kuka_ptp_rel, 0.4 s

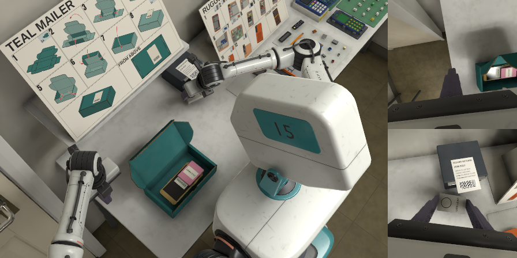R joints 75 46 -84 106 54 -83 79, 545 -238 863, 40 -13 -91, -31 -95 0, 79. L joints 124 53 -121 109 108 -81 50, 431 267 972, 0 0 -100, 1 -100 0, 0. Torso joints 345. Base. Camera -13 371 2100, 32 -35 -88, -74 -68 0

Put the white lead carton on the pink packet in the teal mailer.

R: PTP_REL {A1 6.35, A2 2.94, A3 4.00, A4 13.99, A5 9.41, A6 -11.48, A7 4.58}
R: GRIP(77.4)
L: PTP_REL {A1 -0.07, A2 0.03, A3 -0.04, A4 -0.01, A5 -0.06, A6 0.07, A7 -0.04}
